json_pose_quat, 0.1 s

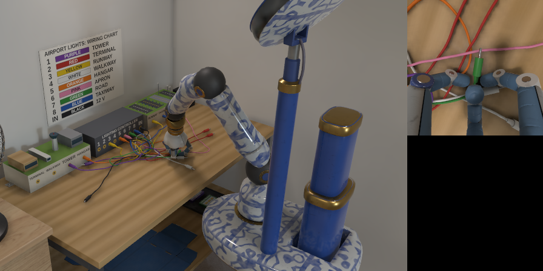R 481 -92 0, 17 -25 -95, -97 10 -20, 21, tips 0 -18 133, 15 9 132, 17 -10 95. Base. Camera -513 1217 960, 49 -74 -46, -82 -57 4
{"arm": {"position": [0.481, -0.092, 0.000], "rotation": [0.020, 0.651, -0.743, 0.154], "gripper": 0.021, "thumb": [0.000, -0.018, 0.133], "index": [0.015, 0.009, 0.132], "middle": [0.017, -0.010, 0.095]}, "base": [0.000, 0.000, 0.000]}

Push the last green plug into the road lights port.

{"arm": {"position": [0.484, -0.093, 0.000], "thumb": [0.000, -0.017, 0.132], "index": [0.015, 0.009, 0.133]}}
